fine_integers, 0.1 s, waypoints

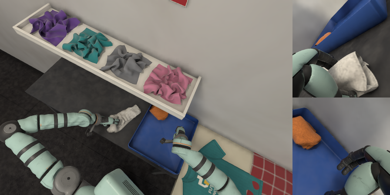R 561 -113 952, 0 0 -100, 100 0 0, 43, tips 12 11 105, 17 67 105, 3 67 105. L 477 240 821, 15 -18 -97, -60 76 -24, 37, tips 13 -17 104, 18 -65 105, 4 -67 105. Base. Camera 267 23 1776, 45 11 -89, 46 -88 12
56123,-11306,95195,-22204,-22183,1,4273,1230,1140,10456,1742,6663,10509,323,6681,10529,47658,23965,82119,-9945,28711,-3432,3661,1283,-1666,10431,1758,-6497,10498,367,-6678,10494,0,0,0

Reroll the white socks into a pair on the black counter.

56143,-11308,95223,-22148,-22187,-137,4293,1238,1119,10456,1737,6613,10510,322,6606,10484,47865,23634,82281,-9938,28708,-3430,2220,1295,-2399,10375,1755,-5740,10501,371,-5898,10494,16,14,1
